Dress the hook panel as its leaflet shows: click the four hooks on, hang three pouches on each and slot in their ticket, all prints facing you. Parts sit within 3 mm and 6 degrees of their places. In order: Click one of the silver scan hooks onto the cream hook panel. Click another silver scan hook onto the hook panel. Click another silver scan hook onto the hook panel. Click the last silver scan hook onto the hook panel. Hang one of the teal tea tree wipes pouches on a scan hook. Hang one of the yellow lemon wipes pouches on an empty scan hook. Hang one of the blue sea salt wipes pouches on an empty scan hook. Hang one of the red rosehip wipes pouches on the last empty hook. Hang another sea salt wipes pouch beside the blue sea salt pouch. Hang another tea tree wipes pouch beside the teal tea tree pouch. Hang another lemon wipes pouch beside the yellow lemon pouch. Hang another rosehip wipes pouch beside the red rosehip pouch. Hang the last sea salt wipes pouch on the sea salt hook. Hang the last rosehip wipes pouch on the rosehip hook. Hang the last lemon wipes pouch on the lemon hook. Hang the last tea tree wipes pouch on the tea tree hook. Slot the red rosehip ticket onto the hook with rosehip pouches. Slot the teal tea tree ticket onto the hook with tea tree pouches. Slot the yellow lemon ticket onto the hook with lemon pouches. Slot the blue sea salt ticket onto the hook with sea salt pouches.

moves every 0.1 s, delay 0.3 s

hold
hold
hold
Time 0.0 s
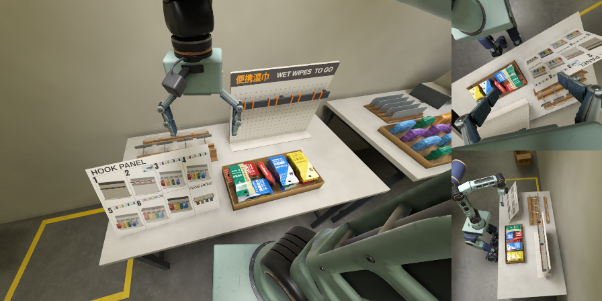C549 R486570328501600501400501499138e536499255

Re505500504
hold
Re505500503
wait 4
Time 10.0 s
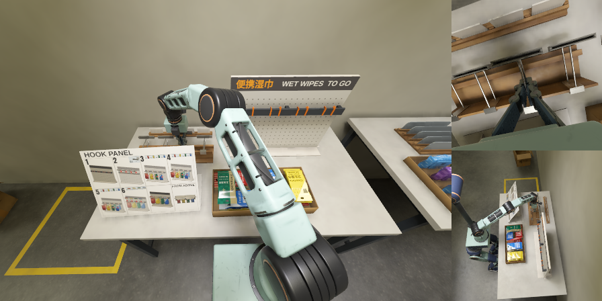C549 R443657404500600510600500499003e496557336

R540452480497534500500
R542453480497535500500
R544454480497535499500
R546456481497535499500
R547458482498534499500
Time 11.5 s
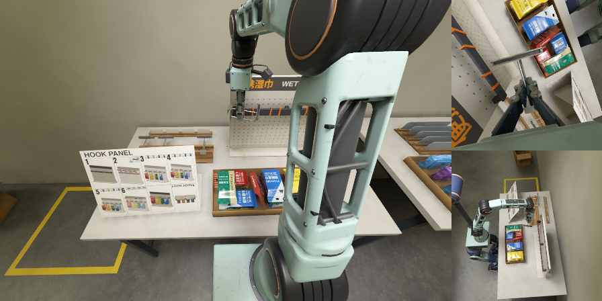C549 R514595381504600498478499402003e527508298

R565499507499535498500
R565502509500534499500
R563505511500533499500e514513522
R561507512500531498500
R555509513500528498500
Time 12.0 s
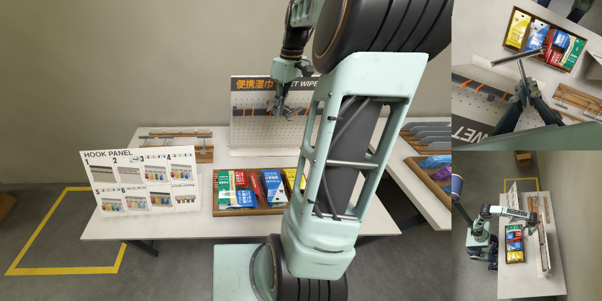C549 R554591383502600493418498443003e535509300

R547510512500524499500
R532508510500517499500
R520506507500510499500
R510503504501505499500
hold
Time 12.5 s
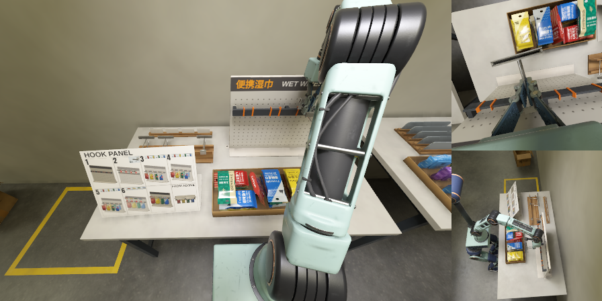C549 R583596389500600492400499493003e545519314

hold
hold
hold
R496498506499499499500
R494498510
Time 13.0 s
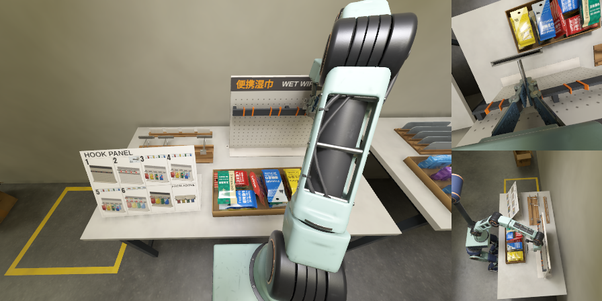C549 R587597390500600493400500500003e548522316

R495507508
R499516502
R500520500
R500521501500500499500
R500519501
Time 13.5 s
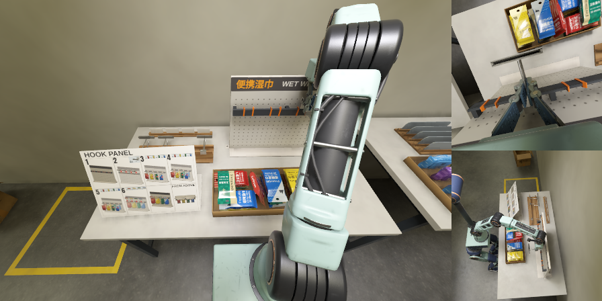C549 R586598393501600492400501499003e547524319

R500516500
R500515500
R500515500
R500514499
R500518499
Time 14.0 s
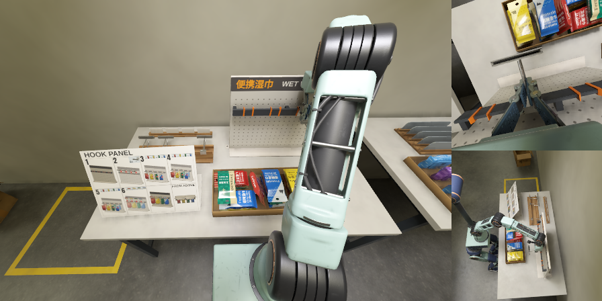C549 R586609393502600492400502499003e547525320

R500522499
R500524499
R500522499
R500518499
R500512499
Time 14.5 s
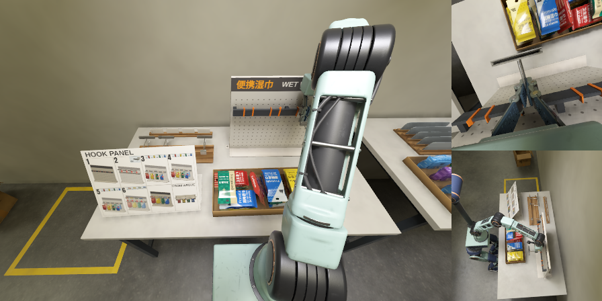C549 R586610394502600493400502499003e548525322

R500506499
R500500499
R500496499
R500495499
hold
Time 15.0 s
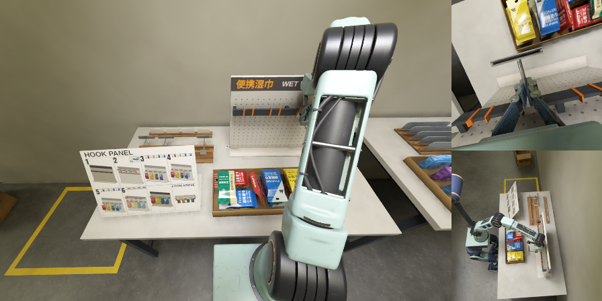C549 R586610393502600492400502499002e547525320

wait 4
R500500500
hold
hold
R500506500
R500513500
R500516500
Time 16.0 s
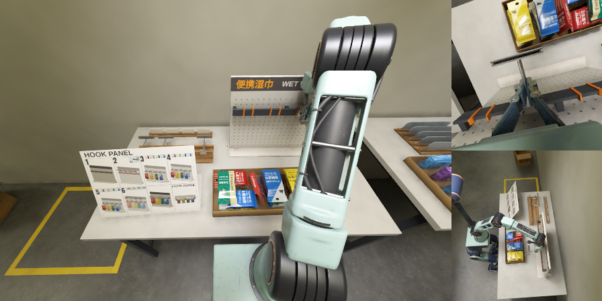C549 R586609393502600492400502499002e547525320

R500520500499500501500
R500524500
R501527500
R500526500
R500521500
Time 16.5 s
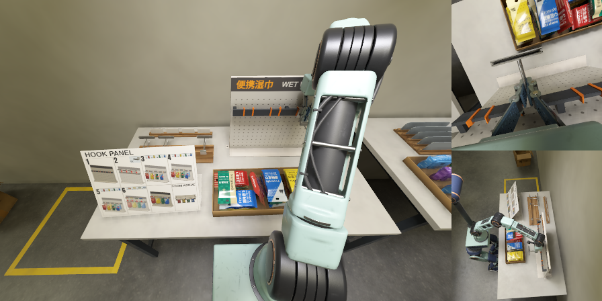C549 R586610394502600493400502499002e548525321

R500510500
R500502500
R500495500
R500490500499500500500
R500490500
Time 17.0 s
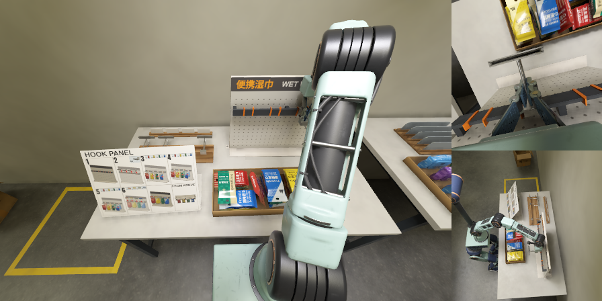C549 R586612394501600493400501499002e548526321

hold
hold
hold
hold
hold
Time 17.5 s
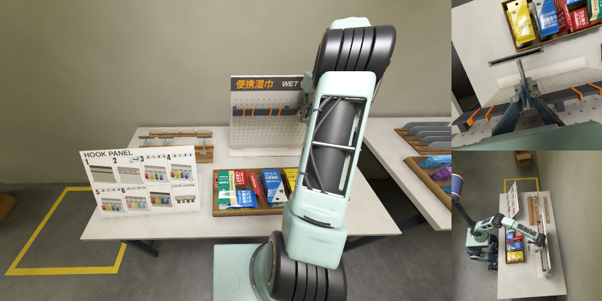C549 R586609393501600491400501499002e548526321

hold
hold
R500504500
R500508500
R500507501
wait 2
R500500500499500500516
hold
R500500500500500500500
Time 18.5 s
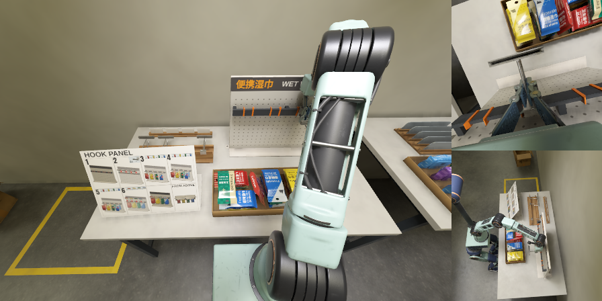C549 R586611393501600491400501499002e548526321

R500500500
R500498500
R500489501
R500477502
R500468503
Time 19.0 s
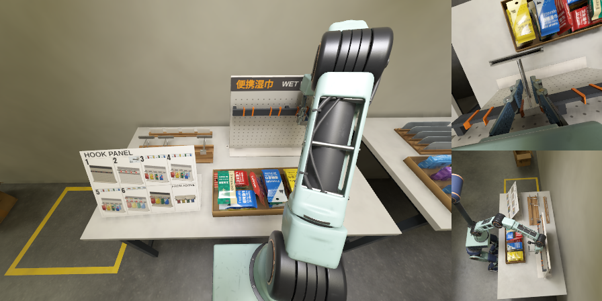C549 R586611393501600491400501499022e548526322

R500466504500500500478
R499471505502500500500
R499479507505500500500
R500490513513500500500
R500501520519500501500
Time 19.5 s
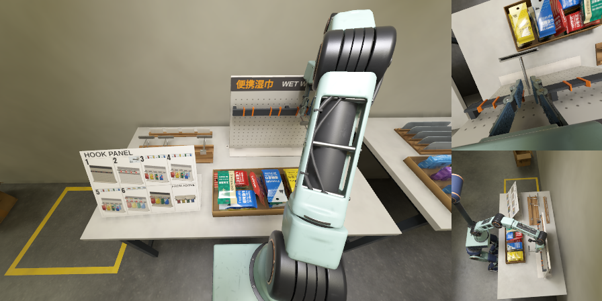C549 R586598395501600491400501499022e548526321

R499505518519500500500
R500505515516500500500
R499502508509500500500
R500501503
hold
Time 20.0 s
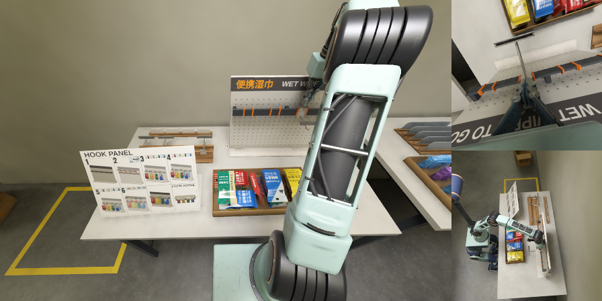C549 R586594402501599515400501499000e547518312

hold
hold
R501506501
R501512503
R500515504
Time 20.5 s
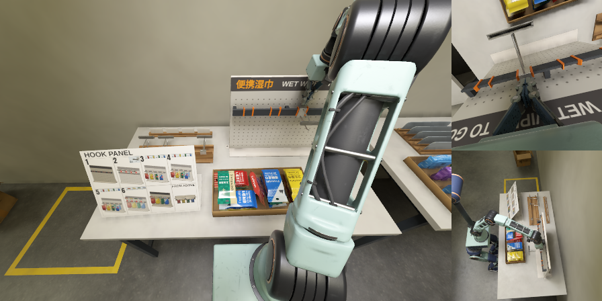C549 R585595405501597523400501499000e547516310

R500515503
R500517503
R500522504
R500525505
R500527505
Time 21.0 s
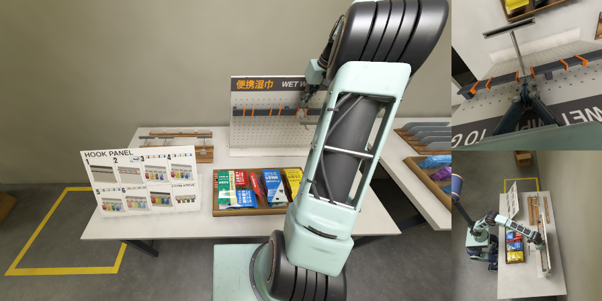C549 R586598407501597524400502499000e547517312

R500526505
R500521505
R500514503
R500506501
R500499499
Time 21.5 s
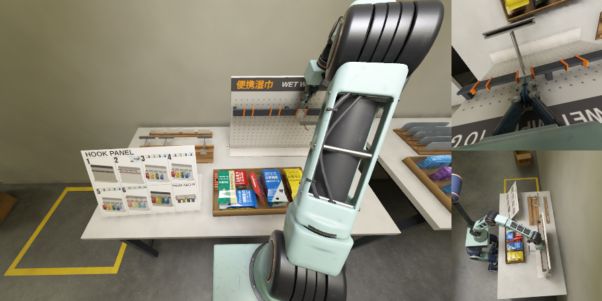C549 R586598407502597524400502499000e548518313

R499493498
R499492498
R500495499
hold
hold
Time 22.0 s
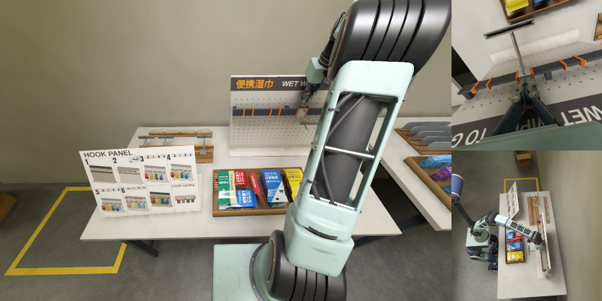C549 R585597405501597523400501499000e547517310

R499489497500499500500
R495480493500497500500
R480482487500489498500
R463490482499480495500
R449493480498473494500
R440495480497469493530
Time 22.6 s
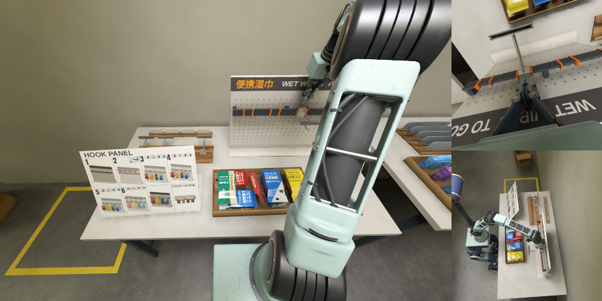C549 R585591404501597523400501497000e546515308

R436497481497468494500
R434499483497467494500
R434502485497468495500
R434505487496468495500
R435508490496468496500
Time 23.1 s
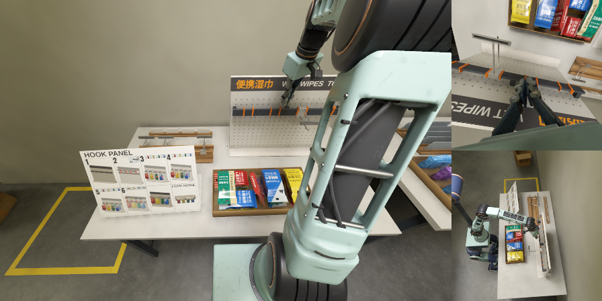C549 R560588395501598521412510454002e537507294

R436511493497469496500
R437516496496468497500
R437520499496466497500
R441525503496466497500e482513525
R446529505496466498500
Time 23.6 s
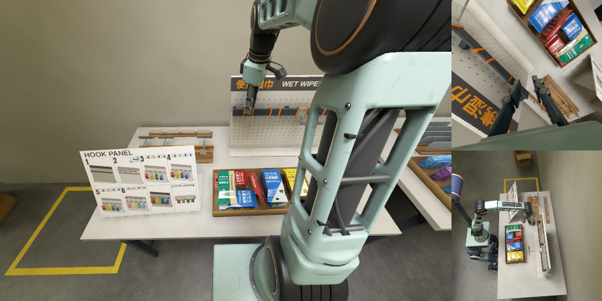C549 R521591388500599514461513409030e530505292

R453533508496465499500
R460535511496465499500
R466537512496466500500
R471539513496466501500
R477540513496465501500
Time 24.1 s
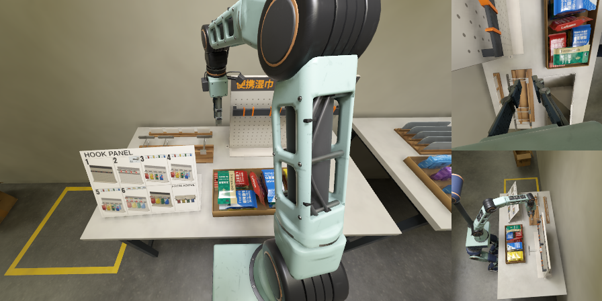C549 R489605390499600505527505404030e521514307

R481541513496465501500
R485542513496464502500
R488542514496464503500
R492540512496467504500
R494537510497470504500
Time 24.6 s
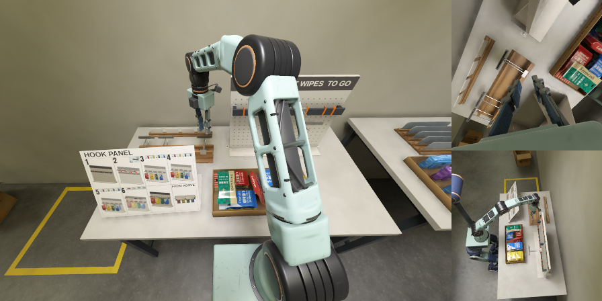C549 R474627397500600495580497441030e515532327

R497529507498478503500
R499521504499486502500
R500511501500493501500
hold
hold
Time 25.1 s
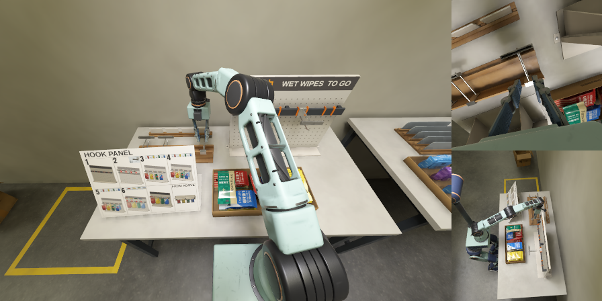C549 R470648403500599486600499495030e512553339

hold
hold
R500511498501501501500
R501522496501501502500
R501530495501500502500
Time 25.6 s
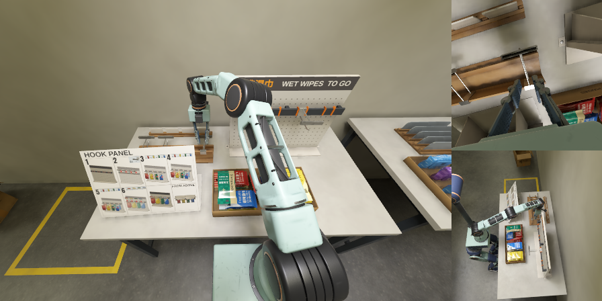C549 R470650403500599486600500501030e512555340

R500533495
R499529496
R499520497
R500510499
hold
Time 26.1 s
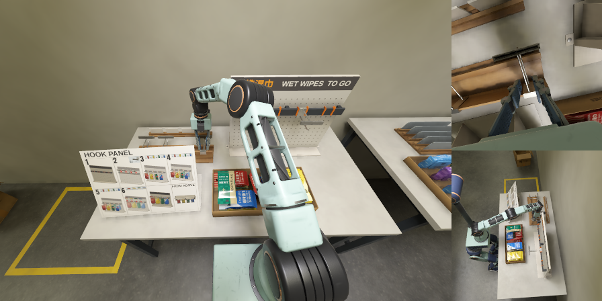C549 R470662401498599488600502501030e514557341

hold
R500499500500500500470
hold
R500500500
hold
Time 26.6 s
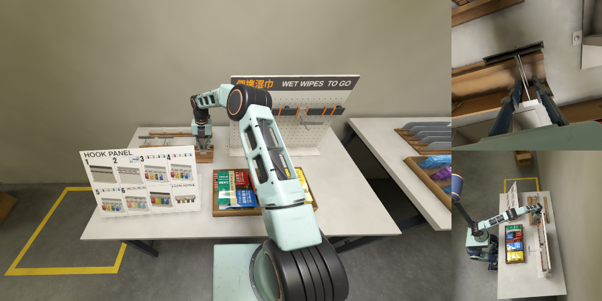C549 R470668400498599488600502501030e514559342

hold
hold
hold
hold
hold
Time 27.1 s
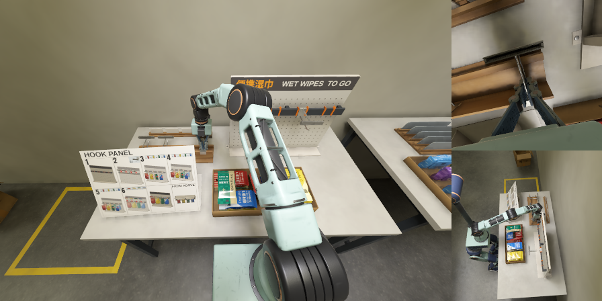C549 R470668400498599488600502501003e514559342

hold
R500491500
R500480500
R501468501500501500500
R502461499500503500500
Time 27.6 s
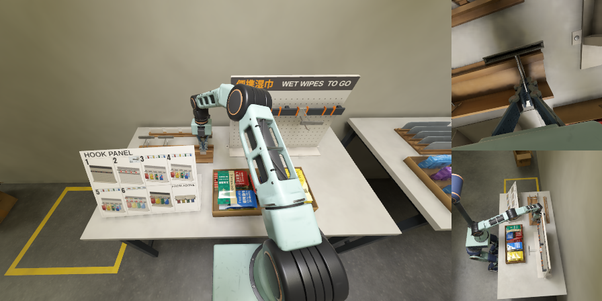C549 R470668400498599487600502501003e514559342

R506459487501510500500
R511458473501518499500
R518455465501525499500
R523454464500529499500
R529453466500532499500
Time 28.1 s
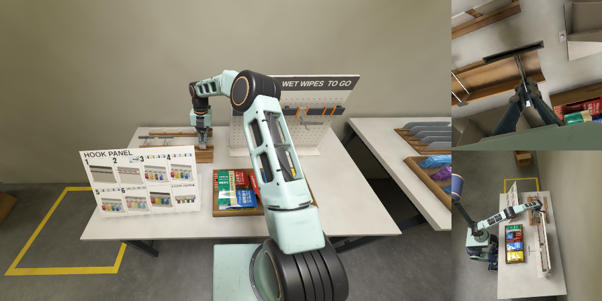C549 R471651398497599489600503494003e517547337

R534454470500533498500
R539456477499533499500
R544458482499533500500
R549460488499533500500
R552462494499533499500
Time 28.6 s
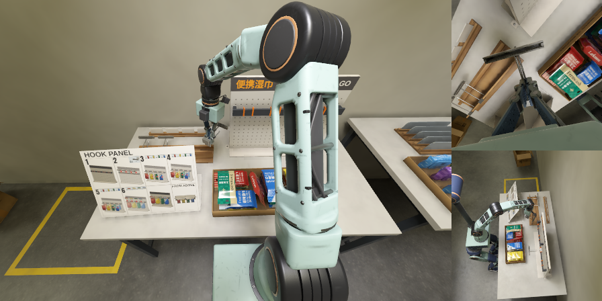C549 R485626380493600495582503442003e526517313

R555466500498533499500
R557471504499532500500
R559474508499531500500
R560477510499530499500
R561481513500530499500
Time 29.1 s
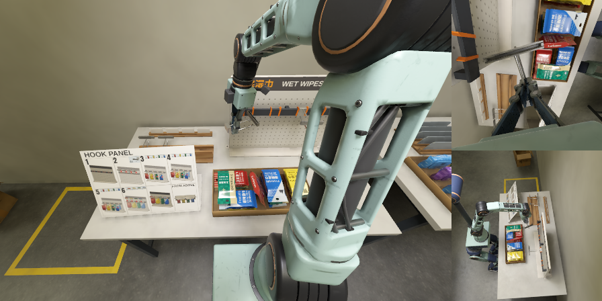C549 R512604374491600500531502405003e533506292

R560485515500530500500
R560487516500530500500
R561490517500530499500
R563493518500531499500
R564496518501531500500
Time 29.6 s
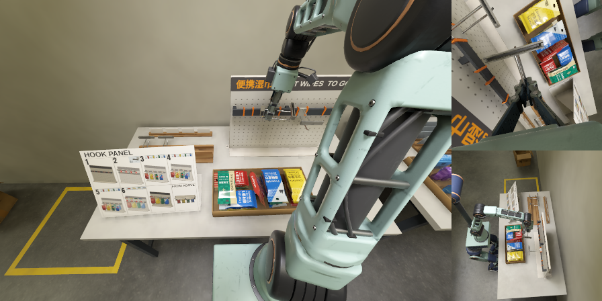C549 R545592379492600504473502404003e539505291

R562499518501531500500
R562501517501531500500e517517525
R562504517502532500500e519520525
R560506516502532501500e522522523
R555507513502530501500e522522520
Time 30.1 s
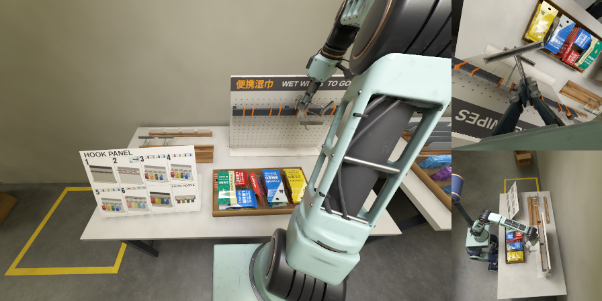C549 R576589387494600508428501431003e548512302

R546508510502526500500e520520516
R532507508502519500500e514516511
R521505505502512500500
R510503503501506500500
hold
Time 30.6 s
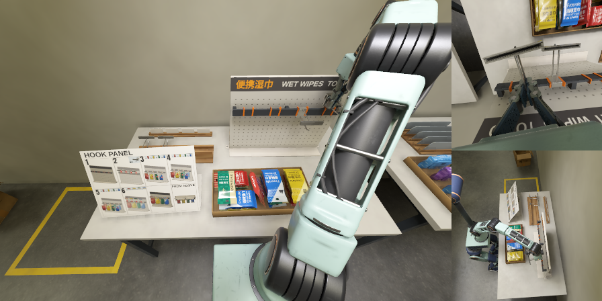C549 R610593395499599512401500487003e560524314

hold
hold
hold
hold
R499509500499500499500
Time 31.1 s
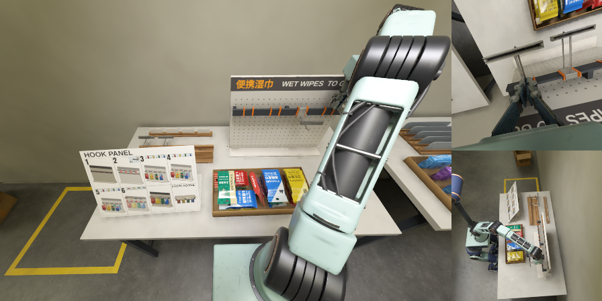C549 R616594397500599514400500499003e563527316

R499519500
R499524501499500499500
R500523501
R500520501
R500518500
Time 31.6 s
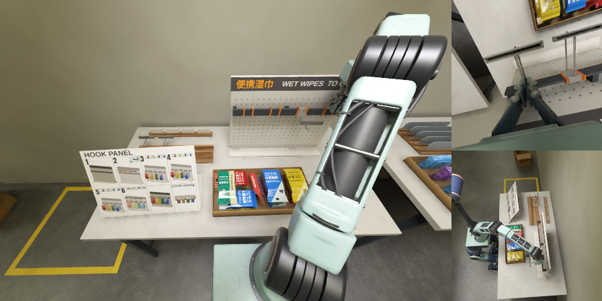C549 R616599397501599513400501499003e563527317

R500516500
R500516500
R500515499
R500518499
R500522499
